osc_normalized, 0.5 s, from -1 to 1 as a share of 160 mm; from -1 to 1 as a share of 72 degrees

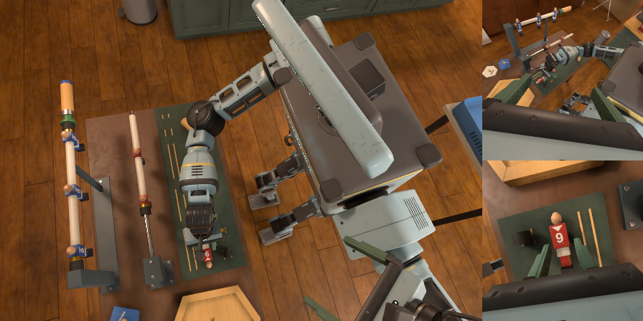R 439 141 27, 3 34 -94, 100 -8 0, 42. L 253 292 557, 37 -65 -66, -83 -55 8, 110. Base. Camera 445 239 1075, -19 -32 -93, -95 31 9

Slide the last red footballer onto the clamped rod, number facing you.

[-0.001, 0.011, -0.041, 0.000, 0.000, 0.000, 0.95, 0.000, 0.000, 0.000, 0.000, 0.000, 0.000, -1.00, 0.000, 0.000, 0.000]
